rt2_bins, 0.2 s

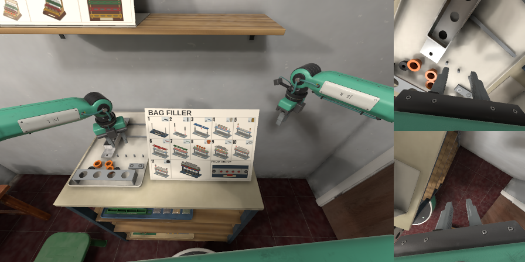R 616 -418 158, 1 0 -100, 53 -85 0, 27. L 613 300 84, 1 0 -100, 36 -93 0, 43. Base. Camera 136 -7 625, 69 -6 -72, -8 -100 0

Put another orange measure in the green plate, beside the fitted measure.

0 128 128 128 128 128 128 192 101 149 116 128 128 148 155 128 128 128
